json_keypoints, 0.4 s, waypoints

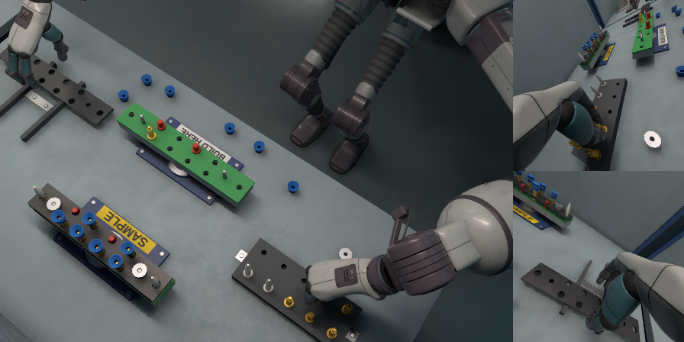R 790 -416 79, 0 0 -100, 100 5 0, 71, tips 22 12 154, 30 104 155, 6 104 155. L 801 394 59, 0 2 -100, -69 72 1, 1, tips 21 -42 154, 25 -71 156, 9 -55 92. Base. Camera 1088 429 1058, -36 -27 -89, -63 78 2
{"right": {"points": [790.1, -415.6, 198.6, 744.6, -417.8, 78.6, 835.6, -413.6, 78.6], "thumb": [21.6, 12.1, 153.5], "index": [29.6, 103.6, 154.8], "middle": [5.5, 103.6, 154.6]}, "left": {"points": [800.9, 392.5, 179.2, 794.0, 401.9, 59.3, 808.2, 387.0, 59.1], "thumb": [21.4, -41.8, 153.7], "index": [24.6, -71.0, 155.8], "middle": [8.8, -54.6, 92.3]}, "base": [0.0, 0.0, 0.000]}

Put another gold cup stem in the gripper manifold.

{"right": {"points": [790.2, -415.5, 198.5, 744.7, -417.7, 78.5, 835.6, -413.5, 78.4], "thumb": [21.6, 11.7, 153.5], "index": [29.6, 103.9, 154.8], "middle": [5.5, 103.4, 154.6]}, "left": {"points": [800.7, 389.9, 194.0, 793.7, 399.2, 74.1, 807.9, 384.4, 73.9], "thumb": [23.2, -58.6, 148.2], "index": [26.4, -55.7, 150.2], "middle": [8.8, -54.5, 86.6]}, "base": [0.1, 0.0, 0.000]}
